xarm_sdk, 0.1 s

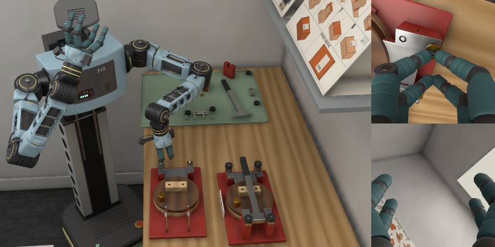R 350 -68 679, -25 60 75, 29 -70 66, 99, tips 19 -58 131, 19 58 131, -19 58 131, -19 -58 131. L 434 128 92, 3 10 -99, -96 29 0, 2, tips 18 9 131, 19 -9 131, -19 -6 131, -19 5 131. Base. Camera 1540 -517 1282, -65 43 -63, 56 83 0
right.set_servo_cartesian([350.2, -68.1, 679.3, 41.0, 0.3, -157.4])
right.set_gripper_position(757)
right.move_thumb(18.6, -57.8, 130.9)
right.move_index(18.6, 57.9, 131.3)
right.move_middle(-18.6, 57.9, 131.0)
right.move_ring(-18.6, -58.0, 131.1)
left.set_servo_cartesian([434.1, 127.7, 91.7, 179.8, 6.0, -106.9])
left.set_gripper_position(14)
left.move_thumb(18.5, 8.9, 130.9)
left.move_index(18.6, -9.2, 131.1)
left.move_middle(-18.6, -5.7, 131.2)
left.move_ring(-18.6, 5.4, 131.2)
base.move(0.0, 0.0, 0.0)

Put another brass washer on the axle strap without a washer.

right.set_servo_cartesian([350.3, -68.1, 679.3, 41.0, 0.3, -157.4])
right.move_thumb(18.6, -58.2, 130.9)
right.move_index(18.6, 57.8, 131.3)
right.move_middle(-18.6, 57.3, 131.2)
left.set_servo_cartesian([434.2, 127.6, 91.8, 179.8, 6.0, -106.8])
left.set_gripper_position(92)
left.move_thumb(18.4, 17.9, 130.9)
left.move_index(18.6, -17.2, 131.1)
left.move_middle(-18.6, -16.7, 131.2)
left.move_ring(-18.6, 16.4, 131.2)
